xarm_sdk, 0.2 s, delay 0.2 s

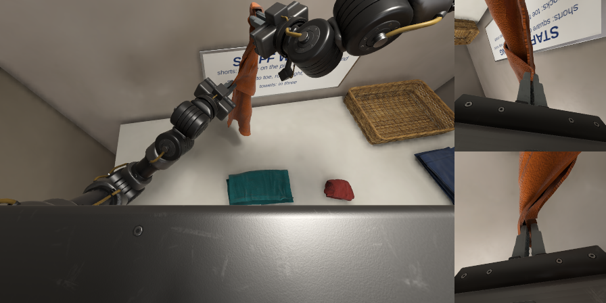R 601 -74 583, 90 40 -19, -44 83 -34, 6. L 551 -13 420, 83 -50 -24, 55 72 42, 3. Base. Head 0 63. Camera 114 -1 818, 45 0 -89, 0 -100 0
right.set_servo_cartesian([601.2, -74.2, 582.9, -119.3, 66.9, -93.3])
right.set_gripper_position(47)
left.set_servo_cartesian([550.8, -13.5, 419.6, 119.8, 61.3, 85.7])
left.set_gripper_position(21)
base.move(0.0, 0.0, 0.0)
head.move(0.0, 63.0)

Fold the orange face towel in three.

right.set_servo_cartesian([597.3, -79.0, 580.8, -164.1, 77.8, -135.7])
right.set_gripper_position(29)
left.set_servo_cartesian([544.3, 12.2, 430.6, 114.2, 52.4, 77.4])
left.set_gripper_position(0)
head.move(-0.1, 62.9)
